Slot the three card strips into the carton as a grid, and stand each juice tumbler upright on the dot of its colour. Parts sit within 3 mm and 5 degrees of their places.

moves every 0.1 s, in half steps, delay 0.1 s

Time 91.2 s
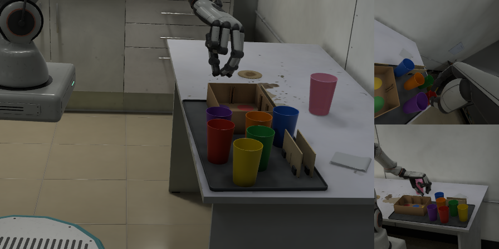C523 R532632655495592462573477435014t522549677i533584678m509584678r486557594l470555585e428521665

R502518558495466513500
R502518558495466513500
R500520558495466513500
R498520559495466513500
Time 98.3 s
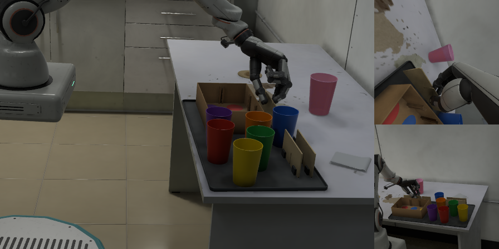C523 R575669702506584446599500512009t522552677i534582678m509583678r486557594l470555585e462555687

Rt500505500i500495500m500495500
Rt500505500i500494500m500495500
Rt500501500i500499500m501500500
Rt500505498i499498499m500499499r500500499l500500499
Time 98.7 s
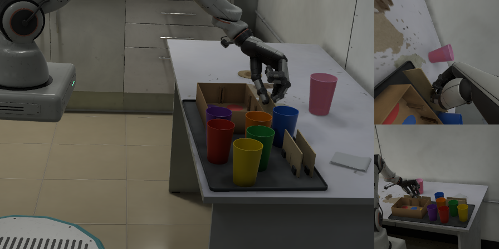C523 R575669702506584446599500512000t522556678i534577679m509578678r486557594l470555585e462555687

Rt501510496i499496498m500498498r500500496l500500496
Rt501509497l501500496
Ri499495498m500496498r500500496l501501496
Rr500500496l501501496
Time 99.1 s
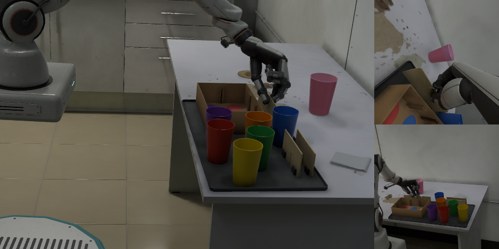C523 R575669702506584446599500512000t522557677i534577678m509578678r486557591l470555582e462555687

Rr500500496
Rr500501496l500501497
R500494498r500501496l500501497
R500478498
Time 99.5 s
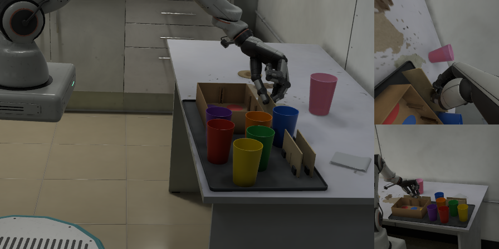C523 R575669702506584446599500512000t522557677i534576678m509578678r486557586l470557577e462555687

R498456498r499501496l500501497
R492430497
R481412496
R459414492502500500500r500502498l500501498
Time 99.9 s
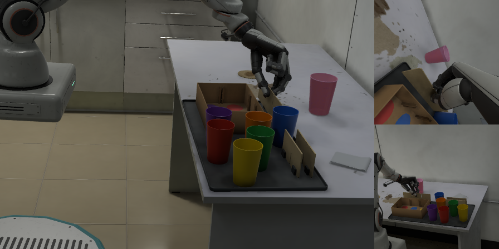C523 R575661701506584446599500512000t522557677i534576678m509578678r486558581l469558574e459550686

R434426487504500502500
R414446483504500502500
R406462482504502502500
R403480480504502504500
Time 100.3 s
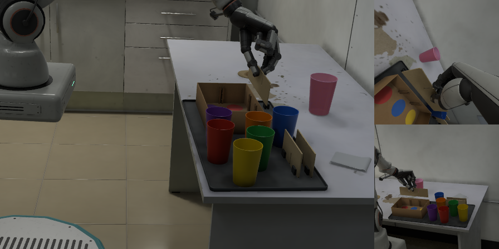C523 R562645700507585448599499513000t522557677i534576678m509578678r486560579l469559572e446535681

R410490481504502504500
R434504487502502504500
R463516492
R483516494
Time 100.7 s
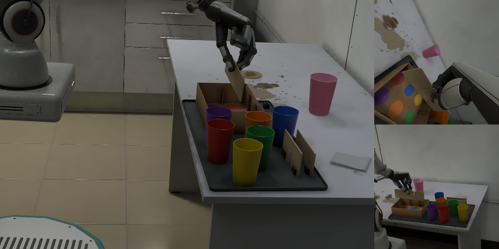C523 R544642697507587451599499513000t522557677i534576678m509578678r486560579l469559572e434526675

hold
hold
hold
R498504496502502496500
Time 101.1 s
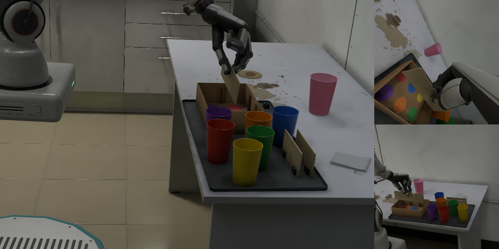C523 R542644696506587451599500512000t522557677i534576678m509578678r486560579l469559572e434526676

R498510496501502492500
R496518498501502492500
R496522498501502492500
R497520494
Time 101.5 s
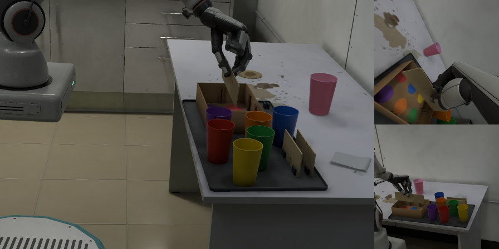C523 R542647696509587451599496510000t522557677i534576678m509578678r486560579l469559572e434526676

R499514490498500498500
R499508494494500499500
R498510500492500499500
R498516504492500499500
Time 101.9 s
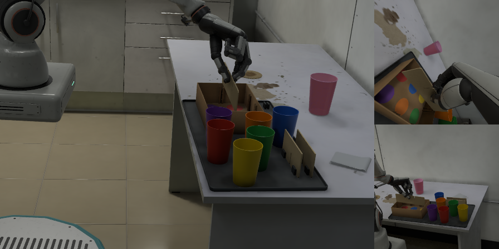C523 R542651695510586450599494510000t522557677i534576678m509578678r486560579l469559572e436527678

R498522504494500499500
R496532502
R498540500
R498548498
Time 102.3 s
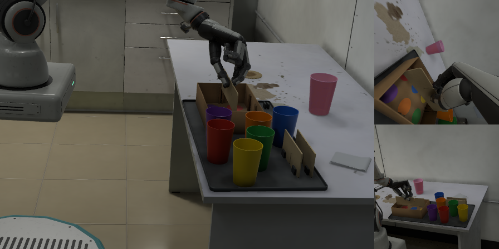C523 R542656696511583446599494510000t522557677i534576678m509578678r486560579l469559572e439531681

R498550498
R498540498
R498524498
R498510498
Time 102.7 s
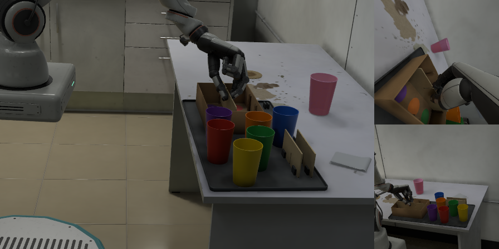C523 R542666696510583446599494510000t522557677i534576678m509578678r486560579l469559572e444535684

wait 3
Rt501504499i500498499m499498499
Rt500499500i500499500m500499500
Ri500501500m500501500
Rt500499500i500502500m500502500
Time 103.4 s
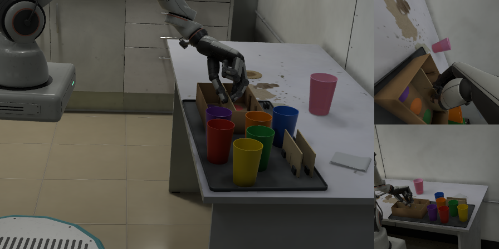C523 R542668696511583446599494510001t521556677i534577678m509578678r486560579l469559572e445536685

Rt500498500i500503500m500503500
Rt500497500i500503500m500503500
Rt500494500i500506500m500505500r500500504l501498505
Rm500503500r500498505l500498504
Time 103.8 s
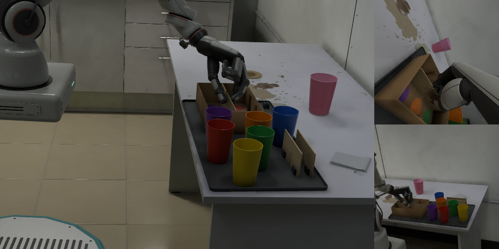C523 R542668696511583446599494510007t521553677i534580678m509582678r486560579l469559572e445536685

Ri500503500r500498510l501497508
Rl501499504
hold
Rr500500503l500500502
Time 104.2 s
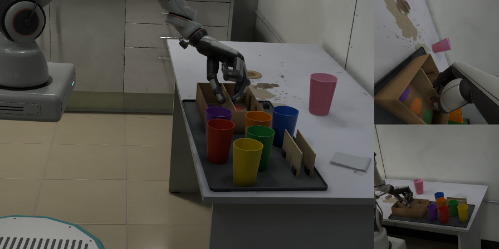C523 R542668696511583446599494510014t521549677i534584678m509584678r486558590l470556580e445536685

Rr500500503
Rl500500502
Rr500499502l501500503
R500486498
R500466498
R508448483502500500500t500502500i499499500m500499500
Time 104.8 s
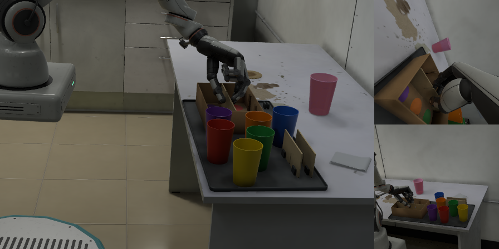C523 R542667696511583446599494510014t521549677i534584678m509584678r486557594l470556584e444535684

R524438457504500502500t500506498i499497499m500498499r500501498l500500499
R539444430508500503500t500502500i500499500m500499500r500501500l500500501
R549456414510498503500t500504499i500498500m500498500r500500499l500500499
R555470408510498503500t500505498i500497499m499497499r500500496l501500496
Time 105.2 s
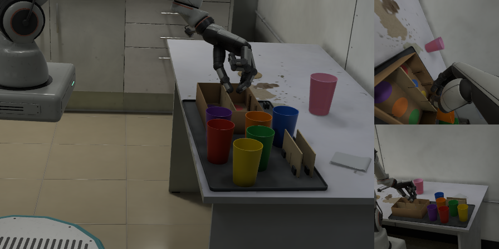C523 R547656688510585448599495510008t521553676i533582678m509583677r486557593l470556584e441530677

R556476406510500503500t500499500i500499500m500499500r500500501l500500501
R555478406510500503500l500500502
R555480406512498501500
R555480406512498501500t500498501
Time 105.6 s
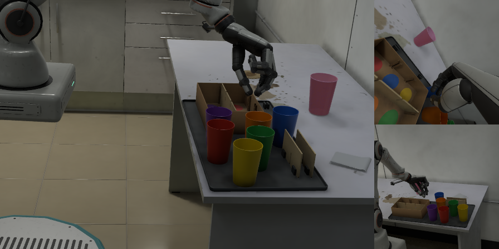C523 R559651669507589456599497511007t521553676i534581678m509581677r486557593l470556584e443529666

R554480404510500501500
R555482408510500501500
R553486410510498501500
R551490410510498501500
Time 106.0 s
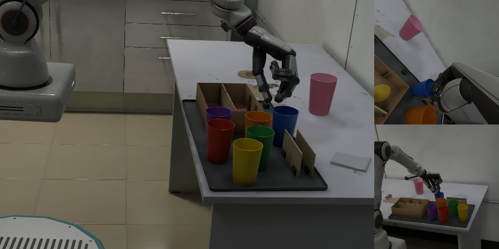C523 R571648649505593463599499511009t521551677i534581678m509581678r486557594l470556584e448531657

R551496412510500501500
R551504412510500503500
R548522419508498503500
R541534431508498499500
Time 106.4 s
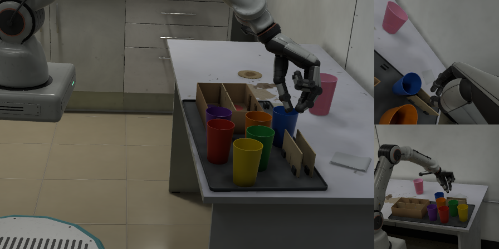C523 R583648631503596471599501512009t521551677i534581678m509581678r486557594l470556584e456538648

R524538457
R508532481502500498500
R500518498
hold
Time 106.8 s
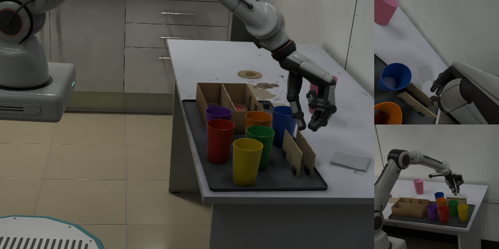C523 R589655621502597475599501512009t521551677i534581678m509581678r486557594l470556584e463546642

hold
hold
hold
hold
R496498502
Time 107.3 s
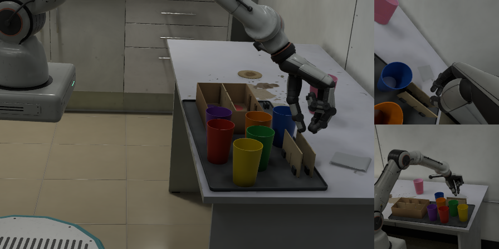C523 R589656621503597475599500512009t521551677i534581678m509581678r486557594l470556584e463546642

hold
R498498502
hold
hold
R500512502
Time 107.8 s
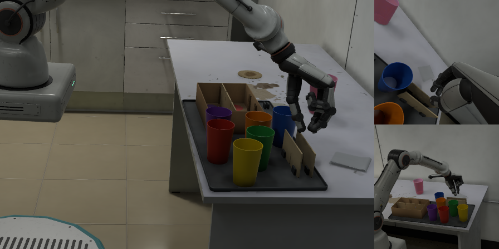C523 R589656621503597475599500512009t521551677i534581678m509581678r486557594l470556584e463546642

R500528502500502500500
R500540502
R500538500
R498534500
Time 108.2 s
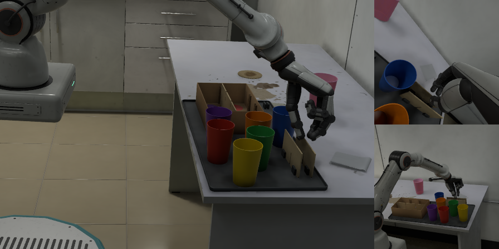C523 R589663621502597475599501512009t521551677i534581678m509581678r486557594l470556584e465548642

R498526500500500500500
R498514500
hold
hold
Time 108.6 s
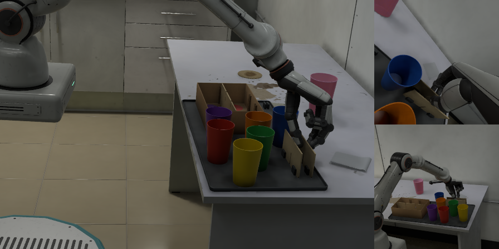C523 R589668621502597475599501512009t521551677i534581678m509581678r486557594l470556584e467551642

Rt500503500i500497500m500498500
Rt500506500i500495500m500496500
Ri500495500m500495500
Rt500505500i500495500m500495500
Rt500501500i500499500m499500500
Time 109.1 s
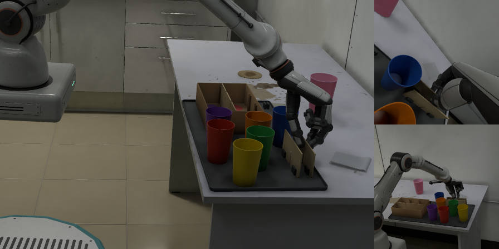C523 R589668621502597475599501512001t521555677i534578678m509578678r486557594l470556584e467551642

Rt501505498i499498499m499499499r500500498l501500499
Rt501509496i499497498m500498498r500500496l501500496
Rt501508497r500500496
Ri499496499m500497499r500500496l501501496
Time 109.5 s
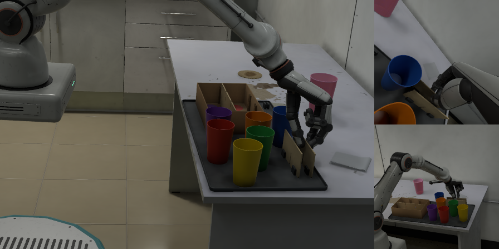C523 R589668621502597475599501512000t521556677i534577678m509577678r486557592l470556583e467551642

Rr500500496l501501496
Rr499500496
Rr499501496l500501497
Rr500501496l500501497
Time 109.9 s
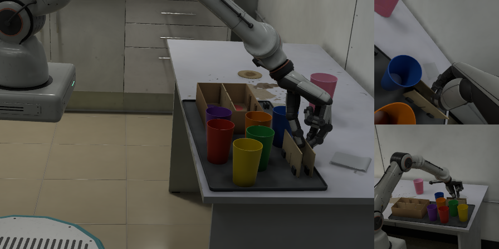C523 R589668621502597475599501512000t521556676i533577678m509577678r486557587l470557578e467551642

hold
Rr500501496l500501497
hold
R500496498
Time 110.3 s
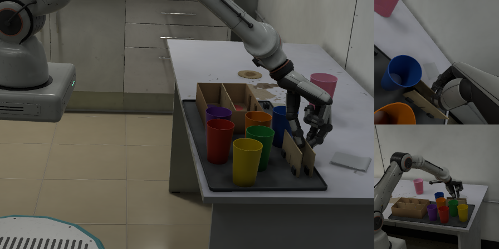C523 R589668621502597475599501512000t521556676i533577678m509577678r486558582l470558574e467551642

Rr499502499l500501499
R498498500
hold
Rt500507498i499496498r500502499
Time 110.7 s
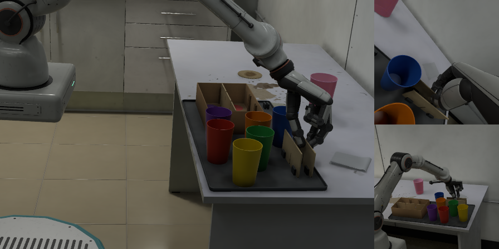C523 R589668621502597475599501512000t521556676i533577678m509577678r486560580l469560572e467551642

R498486500
R498466500
R498438500
R498414500
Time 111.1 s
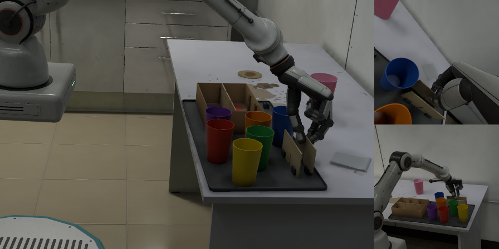C523 R589663621502597475599501512000t521556676i533576678m509577678r486561579l469560572e466550642

R496398500
R494392505500498502500
R486402520500488502500
R472422543500476502500
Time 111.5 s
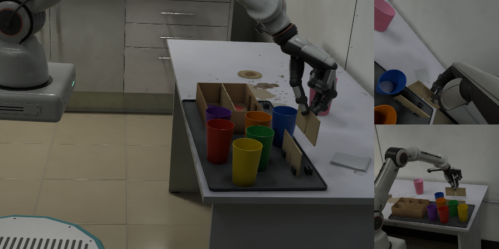C523 R589642622503597475599500513000t521556676i533576678m509577678r486561579l469560572e460542643

R460446560500468502500
R459466567502464502500
R457482569502462504500
R457492569502462504500
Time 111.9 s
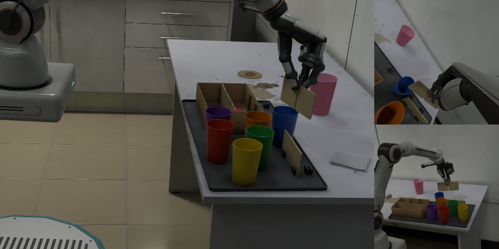C523 R581631635508597476593501537000t521556676i533576678m509577678r486561579l469560572e451533645

R457496569504464504500
R457500567504464502500m500496498
R457504567504462502500
R457506567502462504500
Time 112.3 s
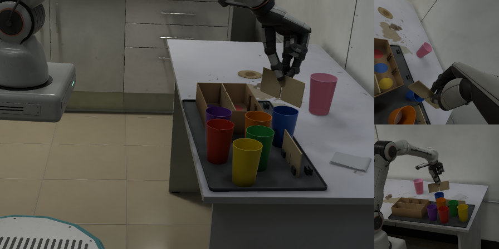C523 R573630650514597480580501560000t521556676i533576678m509577678r486561579l469560572e445529647

R457510569502462504500
R459510567502464504500
R457512567504464504500
R457512567504462504500
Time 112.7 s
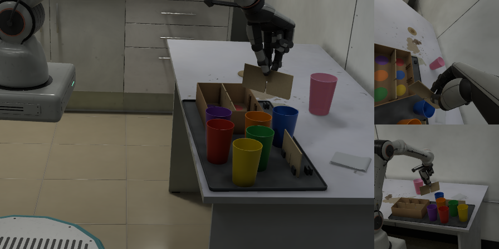C523 R564632665517597485560502580000t521556676i533576678m509577678r486561579l469560572e442527650

R459514567502462504500
R459514567502462504500
R457514567502462504500
R457514569502464504500
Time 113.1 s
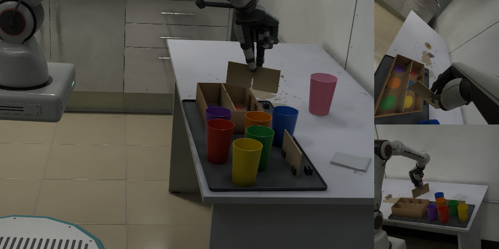C523 R556635680519598491535502594000t521556676i533576678m509577678r486561579l469560572e442527652

R459516567502464504500
R457520567504462504500
R460520564504464502500
R460522562502466502500
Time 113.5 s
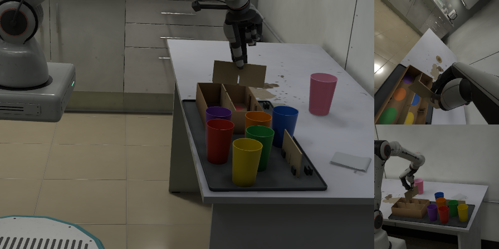C523 R547638695520598498508500600000t521556676i533576678m509577678r486561579l469560572e444528655

R465524552502470504500
R477524535502480504500
R488518519500488502500
R493508507
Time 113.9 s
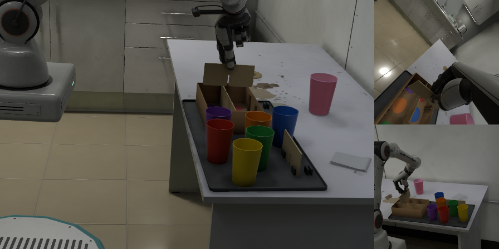C523 R541643705519598502490500599000t521556676i533576678m509577678r486561579l469560572e447530659

hold
hold
hold
R500502496506502503500t502511497i499495499m499494497l501499501
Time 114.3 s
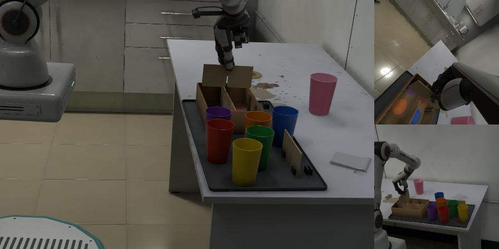C523 R541644705518598502488500599000t521556676i533576678m509577678r486561579l469560572e447531659

R501506494509504505500t502515495i499494498m499492496
R501516494506504503500
R500520496504502502500i499493497l500500499
R502518498502500500500
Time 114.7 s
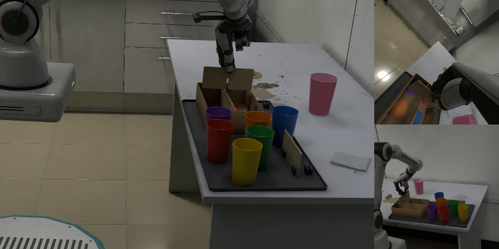C523 R541646705516599506491495599000t521557676i534576678m509577677r486561580l469559573e449532658

R504508500502500496500
R500502500501500494500
R494500497501500492500
R492502497501500492500
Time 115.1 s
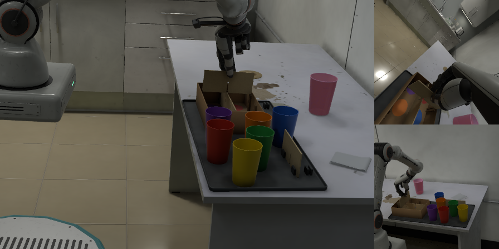C523 R542649705518598507490494599000t521557676i534576678m509577677r486562579l469559572e451533658

R492506499501500494500
R494512499
R496514498
R498516498
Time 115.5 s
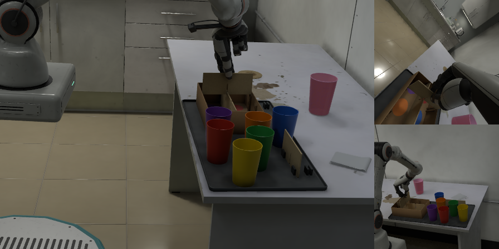C523 R541650705522597508490494599000t521557676i534576678m509577677r486562579l469559572e449532658

R498516498
R498512498
hold
hold
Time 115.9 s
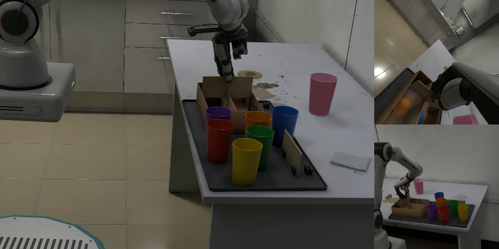C523 R541653705522597508490494599000t521557676i534576678m509577677r486562579l469559572e450533658

hold
Rt501507498i499497499m500496498
Rt499500500i500499500m500499500
Rt500499500i500501500m500501500
Rt500499500i500502500m500502500
Rt500499500i500503500m500503500
Rt500498500i500503500m500503500
Rt501494500i500505500m500505500r500498505l501498505
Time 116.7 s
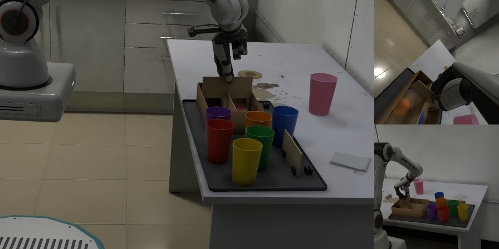C523 R541653705522597508490494599003t521555677i534578678m509579678r486562579l469559572e450533658

Rl500498504
Ri500503500r500497509l501498508
Rt500499500r500499506l501499504
R498496500498500502500r500501505
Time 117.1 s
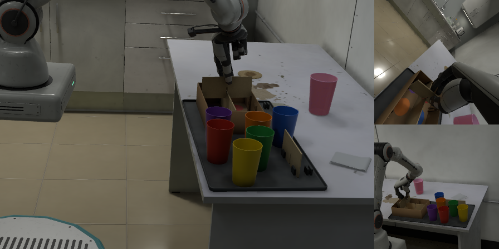C523 R541653705522597508490494599013t521549677i534583678m509584678r486559585l469557577e450533658

R500490500495500507500r500500503l500500502
R502482502490500515500r500500503
R506476503486498522500l500500502
R506474503485498526500r500499502l501500502
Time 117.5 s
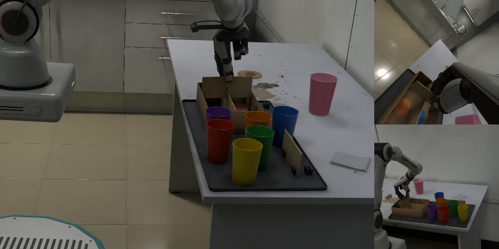C523 R541651705516599504490497599014t521549677i534584678m509584678r486559591l469556581e451534659

R506474497483500526500l501500502
R505480489484500522500
R506494477491500513500r500499501l500499502
R503510476497500506500
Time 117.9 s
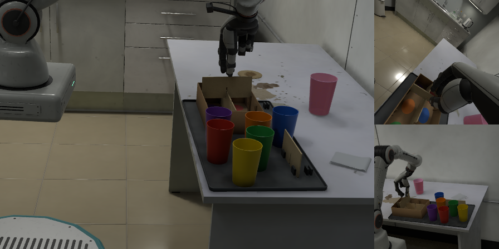C523 R541647704498600492489508599014t521549677i534584678m509584678r486558593l470556583e457539662

R501522486
R498532496
R498540498
R498542498m500501501
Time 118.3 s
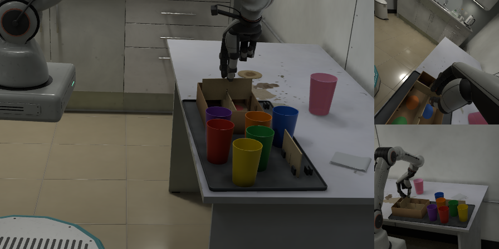C523 R542651701495599491488509599013t521549677i534583678m509583677r486557594l469555585e460542661

R498540498i500502501
R498536498
R498528498
R498516498
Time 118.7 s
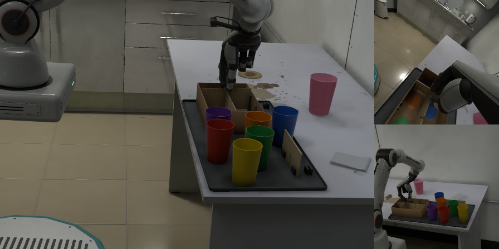C523 R542659701495599491489509599013t521549677i534583678m509584678r486557594l469555585e463545662

hold
Ri500502501
Ri500503501
hold
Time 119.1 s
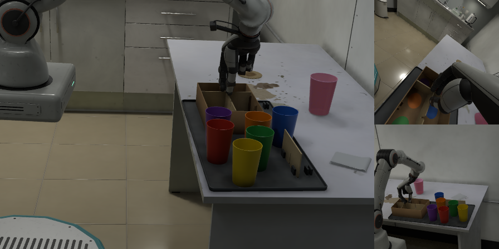C523 R542661701495599491489508599013t521549677i533583678m509584678r486557594l469555585e463546662

R500494496500502498500
R503476488500506496500i501503500
R509462473497514494500
R519460454495524492500i500499500
R526470439495532490500t500498500i500501500m500502500
